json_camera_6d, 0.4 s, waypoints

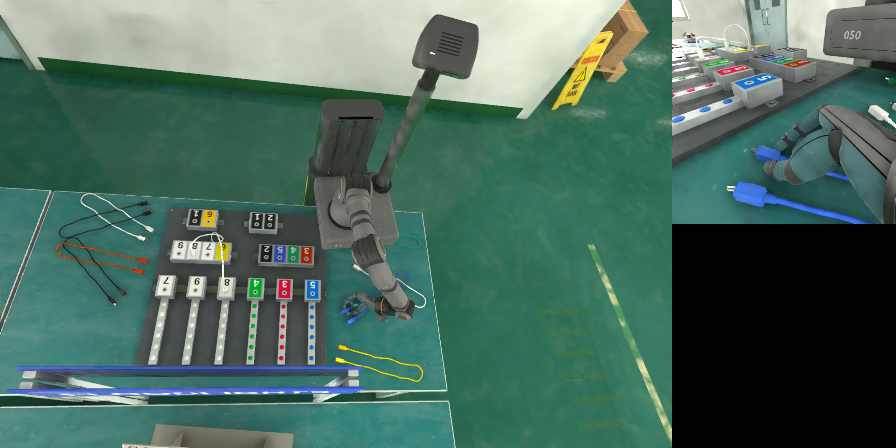R 43 316 1404, -73 59 35, -48 -81 34, 8, tips 14 25 105, 13 54 106, 5 37 62. Base. Camera 1366, 15 -46 -88
{"arm": {"position": [0.043, 0.316, 1.404], "rotation": [-0.478, -0.083, -0.874, -0.483, -0.807, 0.341], "gripper": 0.008, "thumb": [0.014, 0.025, 0.105], "index": [0.013, 0.054, 0.106], "middle": [0.005, 0.037, 0.062]}, "base": [0.000, 0.000, 0.000]}

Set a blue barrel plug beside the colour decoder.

{"arm": {"position": [0.043, 0.316, 1.405], "rotation": [-0.481, -0.083, -0.873, -0.483, -0.806, 0.343], "gripper": 0.000, "thumb": [0.013, 0.033, 0.105], "index": [0.014, 0.047, 0.106], "middle": [0.005, 0.037, 0.062]}, "base": [0.000, 0.000, 0.000]}
